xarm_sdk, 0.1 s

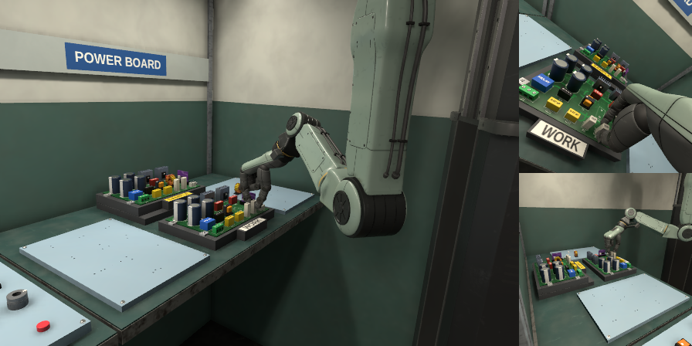R 368 -294 51, 4 -1 -100, 94 -34 5, 2, tips 19 42 148, 22 70 150, 8 54 76, -13 52 67. Camera 93 596 370, 27 -93 -24, -96 -29 4
arm.set_servo_cartesian([367.8, -293.6, 51.5, 177.4, -0.1, 69.9])
arm.set_gripper_position(11)
arm.move_thumb(19.3, 41.6, 148.0)
arm.move_index(21.7, 70.5, 150.1)
arm.move_middle(8.0, 54.0, 75.8)
arm.move_ring(-13.4, 52.1, 67.5)

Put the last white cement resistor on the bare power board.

arm.set_servo_cartesian([367.8, -293.7, 51.2, 177.4, -0.1, 69.9])
arm.set_gripper_position(24)
arm.move_thumb(19.8, 40.1, 147.9)
arm.move_index(21.7, 72.0, 150.1)
arm.move_middle(7.9, 53.9, 75.7)
arm.move_ring(-13.3, 52.2, 67.5)
